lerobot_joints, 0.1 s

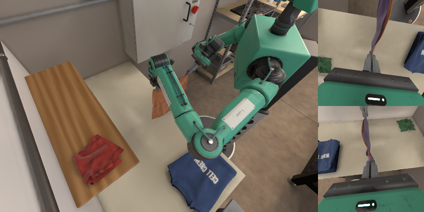R joints 46 11 -63 138 28 -100 31, 397 81 1161, 48 53 -70, 81 -56 14, 3. L joints 75 60 -67 112 92 -92 -74, 538 279 1160, 3 -20 -98, -81 56 -14, 3. Torso joints 781. Base. Camera 405 824 1776, 13 -57 -81, -96 -29 5
{"right_j1.pos": 46.2, "right_j2.pos": 11.3, "right_j3.pos": -62.9, "right_j4.pos": 138.2, "right_j5.pos": 27.7, "right_j6.pos": -100.0, "right_j7.pos": 31.4, "right_grip.pos": 3, "left_j1.pos": 74.7, "left_j2.pos": 59.7, "left_j3.pos": -66.9, "left_j4.pos": 112.5, "left_j5.pos": 91.9, "left_j6.pos": -91.8, "left_j7.pos": -73.7, "left_grip.pos": 3, "t1.pos": 781.3, "forward.pos": 0.0, "left.pos": 0.0, "turn_left.pos": 0.0}

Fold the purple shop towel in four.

{"right_j1.pos": 44.7, "right_j2.pos": 13.3, "right_j3.pos": -63.8, "right_j4.pos": 137.6, "right_j5.pos": 26.3, "right_j6.pos": -97.1, "right_j7.pos": 30.4, "right_grip.pos": 0, "left_j1.pos": 73.6, "left_j2.pos": 59.0, "left_j3.pos": -67.5, "left_j4.pos": 111.7, "left_j5.pos": 90.6, "left_j6.pos": -90.7, "left_j7.pos": -74.1, "left_grip.pos": 0, "t1.pos": 781.2, "forward.pos": 0.2, "left.pos": -0.2, "turn_left.pos": 0.0}
